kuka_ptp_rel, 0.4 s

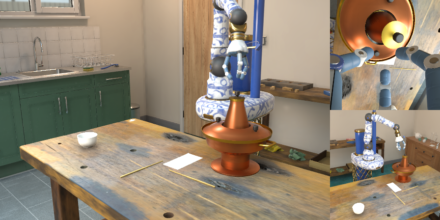R joints -49 -4 -5 116 -5 51 66, 362 266 1149, 26 16 -95, 92 -34 19, 39, tips 0 -28 147, 23 13 146, -23 14 147. Torso joints 578. Base. Camera 1640 963 1363, -73 -63 -24, -65 76 -2

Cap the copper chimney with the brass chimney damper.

PTP_REL {A1 -0.24, A2 -10.39, A3 2.27, A4 6.77, A5 -0.90, A6 3.89, A7 2.62}
GRIP(94.1)
SET_thumb({thumb_x 0.0, thumb_y -22.3, thumb_z 0.0})
SET_index({index_x 19.3, index_y 11.7, index_z 0.0})
SET_middle({middle_x -19.5, middle_y 10.3, middle_z 0.0})
